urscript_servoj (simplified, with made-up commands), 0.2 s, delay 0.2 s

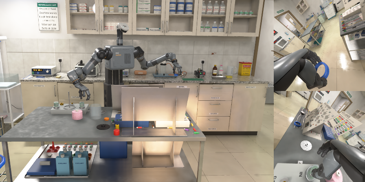R joints -16 37 32 109 72 -86 -46, 393 -500 127, -2 3 -100, 83 56 0, 52, tips 17 13 124, 27 81 125, 6 81 124, -13 40 66. L joints -39 36 56 126 69 -80 -11, 270 598 238, -1 0 -100, -99 -16 1, 50, tips 17 -13 123, 27 -79 125, 6 -79 124, -14 -43 56. Torso joints 768. Base. Camera 2237 -1049 656, -84 49 -24, 50 87 2
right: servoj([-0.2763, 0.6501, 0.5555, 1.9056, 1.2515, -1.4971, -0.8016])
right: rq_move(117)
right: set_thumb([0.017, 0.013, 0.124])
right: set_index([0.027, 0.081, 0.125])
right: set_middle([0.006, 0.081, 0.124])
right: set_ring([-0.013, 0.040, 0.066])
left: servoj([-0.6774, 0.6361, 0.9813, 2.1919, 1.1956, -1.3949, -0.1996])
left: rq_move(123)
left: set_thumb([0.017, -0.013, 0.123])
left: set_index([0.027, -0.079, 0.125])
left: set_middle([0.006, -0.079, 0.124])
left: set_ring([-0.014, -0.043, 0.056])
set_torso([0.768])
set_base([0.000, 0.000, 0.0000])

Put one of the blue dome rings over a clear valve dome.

right: servoj([-0.2528, 0.6357, 0.3933, 2.0366, 1.2531, -1.5195, -0.8208])
right: rq_move(105)
right: set_thumb([0.017, 0.010, 0.124])
right: set_index([0.027, 0.083, 0.125])
right: set_middle([0.006, 0.083, 0.124])
left: servoj([-0.6775, 0.6361, 0.9812, 2.1930, 1.1954, -1.3952, -0.1987])
left: rq_move(163)
left: set_thumb([0.018, -0.030, 0.121])
left: set_index([0.028, -0.072, 0.124])
left: set_middle([0.005, -0.070, 0.122])
left: set_ring([-0.013, -0.043, 0.056])
set_base([0.000, 0.000, 0.0002])
